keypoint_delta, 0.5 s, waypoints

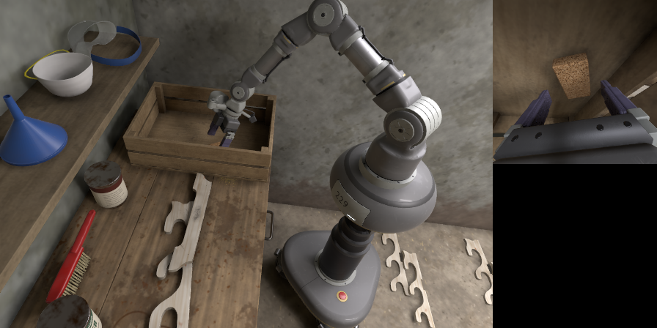R -67 814 871, -38 91 -16, 39 0 -92, 94. Camera 1690, 4 73 68, 100 -5 0

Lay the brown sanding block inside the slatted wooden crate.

R484540494499500496504500498
